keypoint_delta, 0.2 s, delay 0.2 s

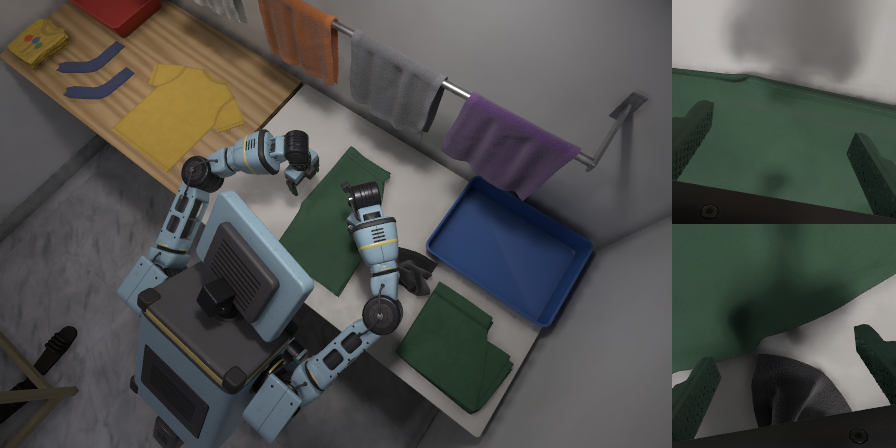R 36 1139 424, 0 100 0, 61 0 79, 100. L -154 1135 579, 0 100 0, 62 0 79, 100. Base. Camera 1267, -4 94 35, 100 5 0

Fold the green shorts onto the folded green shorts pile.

R499530504 L507531496 B500500500
